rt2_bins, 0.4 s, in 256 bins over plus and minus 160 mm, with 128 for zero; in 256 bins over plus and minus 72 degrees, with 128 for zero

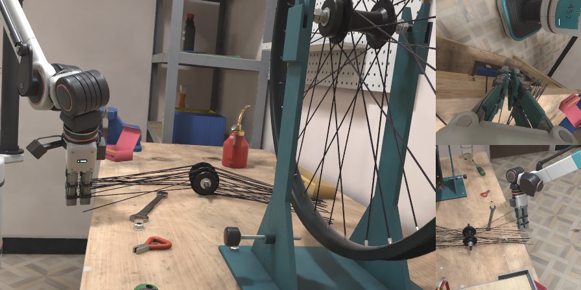R 569 -26 -3, -35 32 -88, -73 49 47, 6. Camera 1303 -672 275, -52 84 -15, 84 54 10

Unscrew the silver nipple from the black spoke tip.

0 128 128 127 124 124 126 255
